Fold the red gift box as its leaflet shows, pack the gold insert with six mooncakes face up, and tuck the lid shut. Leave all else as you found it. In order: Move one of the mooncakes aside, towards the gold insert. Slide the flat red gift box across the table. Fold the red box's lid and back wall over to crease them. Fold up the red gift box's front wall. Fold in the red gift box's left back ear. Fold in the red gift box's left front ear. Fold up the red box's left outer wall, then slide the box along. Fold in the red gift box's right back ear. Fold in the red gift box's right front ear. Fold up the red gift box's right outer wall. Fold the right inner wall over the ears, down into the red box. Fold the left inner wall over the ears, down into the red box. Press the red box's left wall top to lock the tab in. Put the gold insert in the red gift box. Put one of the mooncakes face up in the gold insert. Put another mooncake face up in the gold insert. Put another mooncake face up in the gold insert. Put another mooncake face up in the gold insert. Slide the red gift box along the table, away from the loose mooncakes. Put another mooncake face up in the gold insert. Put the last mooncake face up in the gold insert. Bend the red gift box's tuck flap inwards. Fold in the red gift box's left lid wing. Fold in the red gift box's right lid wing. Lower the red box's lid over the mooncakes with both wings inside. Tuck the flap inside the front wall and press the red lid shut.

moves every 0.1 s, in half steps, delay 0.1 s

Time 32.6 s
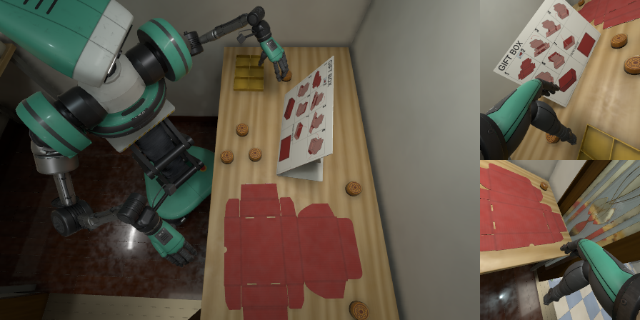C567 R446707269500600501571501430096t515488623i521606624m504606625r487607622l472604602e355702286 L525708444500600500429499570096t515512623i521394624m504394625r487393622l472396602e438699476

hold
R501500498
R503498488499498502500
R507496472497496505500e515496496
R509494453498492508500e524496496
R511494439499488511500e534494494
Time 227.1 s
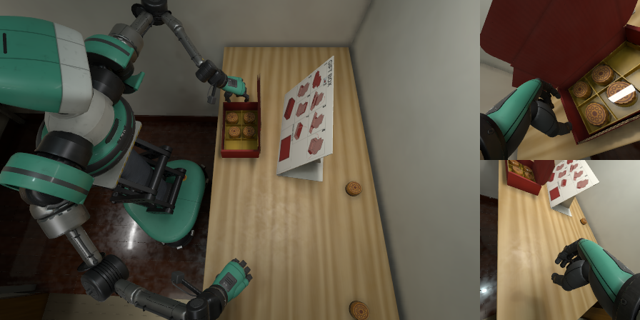C567 R486711245500600500567500574020t515529624i521564625m504564625r487565622l473567609e398693243 L489720416500598518400500500040t515491625i515415626m506457574r491461564l479460558e414654474

hold
Lr500499501
Rt500499500i500502501 Ll500501501
Rt500490502i499512503m500493494r501496497l500499500
Rt500476502i497527502m501481476r502482484l503487495
Rt500467500i495534498m501482462r502474463l507474479
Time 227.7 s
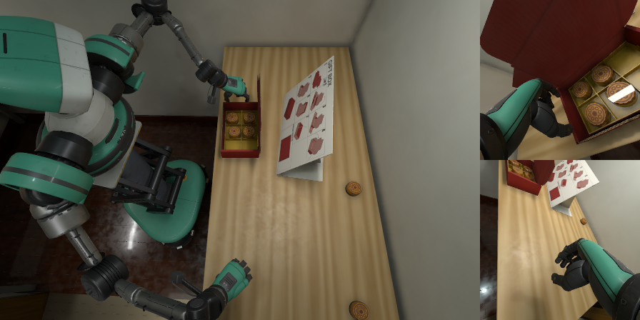C567 R486711245500600500567500574023t515527625i521568627m504562624r487563621l473567609e398693243 L490720416500598518400500500044t515494624i515413626m506457574r491460566l479461560e414654474

Rt500469497i495528496m502491462r502482453l506474461
Rm501498475l503488461
Rr500501485
Rm500499495r500500497l500501489
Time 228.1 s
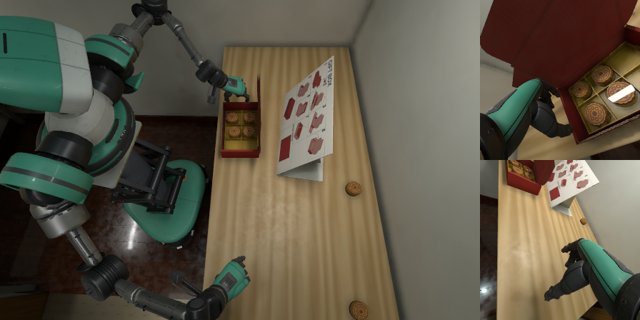C567 R486711245500600500567500574068t515491624i515604624m506544579r490539572l479538571e398693243 L490720416500598518400500500044t515494624i515413626m506457574r491460566l478461560e414654474

Rr500501496l500500495
Rr500500498l500500498 B500499502
Rl500500499 B502496509
Rr500501499 B506491521
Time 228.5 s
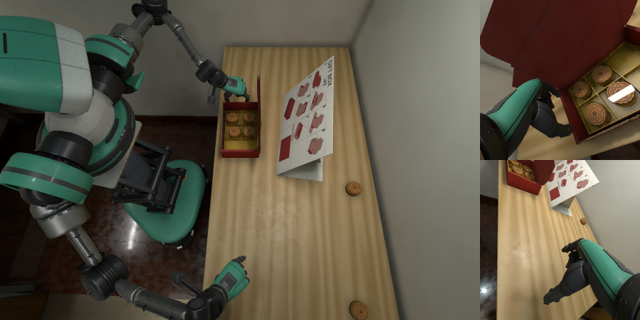C567 R486711245500600500567500574071t515488623i515604624m506543574r490539567l479539560e398693242 L489720416500598518400500500044t515494624i515413626m506457574r491460566l478461560e413654474

Rr500501499 B510485535
B514479547
B517474558
B520471568
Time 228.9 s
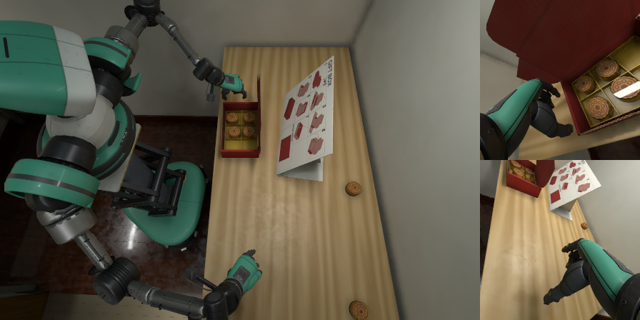C567 R497710250500600500560500580071t515488623i515604624m506543574r490540566l479539560e409693240 L486720420499598517400500492044t515494624i515413626m506457574r491460566l478461560e405654472

B522468575
B524466580
B526465583
B526465585
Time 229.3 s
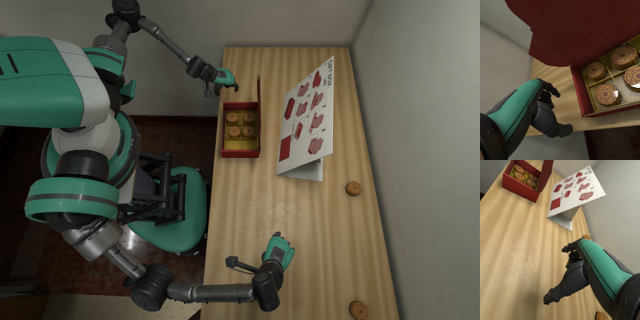C567 R521710264500600500543500590071t515488623i515604624m506543574r490540566l479539560e437693236 L476720428495598517404500472044t515494624i515413626m506457574r491460566l478461560e387654463

B525465583
B523466579
B522469573
B519472566
